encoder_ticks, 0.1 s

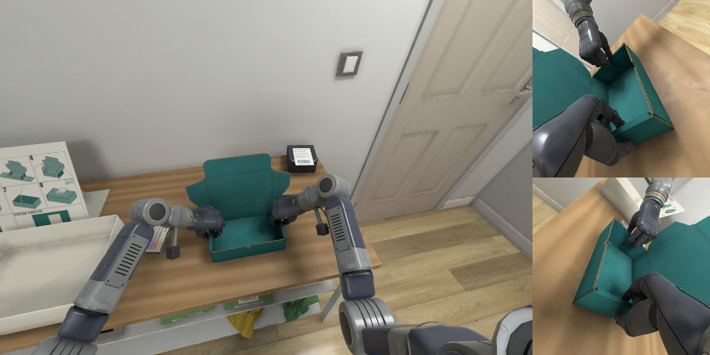R joints 5 28 -4 78 42 -90 -79, 524 -98 44, 17 5 -98, 15 99 8, 0, tips 13 41 122, 16 60 124, 7 45 62, -10 43 56, -22 42 51. L joints 45 36 -63 85 61 -71 -59, 509 117 40, 17 -2 -99, -27 96 -7, 6, tips 15 -28 124, 20 -46 123, 6 -50 67, -10 -43 56, -22 -42 51. Torso joints 591. Base. Camera 115 -8 657, 72 -7 -69, -10 -99 0
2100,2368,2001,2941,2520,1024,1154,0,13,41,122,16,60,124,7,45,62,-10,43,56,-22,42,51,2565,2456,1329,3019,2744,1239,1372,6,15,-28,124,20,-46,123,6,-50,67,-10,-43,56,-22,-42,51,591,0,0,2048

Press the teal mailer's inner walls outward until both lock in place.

2100,2367,2000,2947,2515,1020,1158,0,13,40,122,16,61,124,6,45,63,-10,43,55,-22,42,51,2569,2454,1331,3028,2745,1237,1373,4,15,-25,124,20,-45,122,6,-50,66,-10,-43,56,-21,-41,51,592,0,0,2048
